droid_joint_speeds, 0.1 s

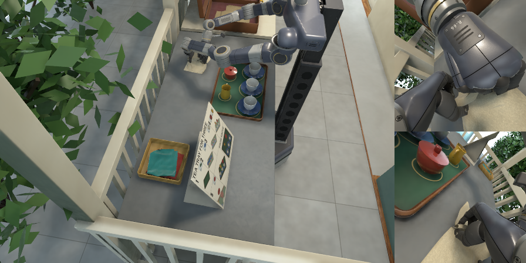R joints 39 57 -84 73 89 -64 -70, 509 -90 14, 10 1 -99, -4 100 1, 0, tips 16 39 123, 16 55 124, 7 45 63, -10 43 56, -22 42 51. L joints -10 71 -87 21 116 -54 -73, 607 -100 15, 6 0 -100, -6 100 -1, 20, tips 15 -23 123, 15 -72 124, 6 -44 69, -10 -40 61, -21 -39 56. Torso joints 579. Base. Camera 288 1349 1270, 11 -56 -82, -98 -19 0

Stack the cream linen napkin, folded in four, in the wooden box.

[0.00, 0.00, 0.00, 0.00, 0.00, 0.00, 0.00, 1.00, 0.000, 0.000, 0.000, 0.000, 0.000, 0.000, 0.000, 0.000, 0.000, 0.000, 0.000, 0.000, 0.000, 0.000, 0.000, 0.00, 0.00, 0.00, -0.01, 0.00, 0.00, 0.00, 0.81, 0.000, 0.000, 0.000, 0.000, 0.000, 0.000, 0.000, 0.000, -0.013, 0.000, 0.000, 0.000, -0.003, -0.006, -0.015, 0.000, 0.000, 0.000, 0.00]
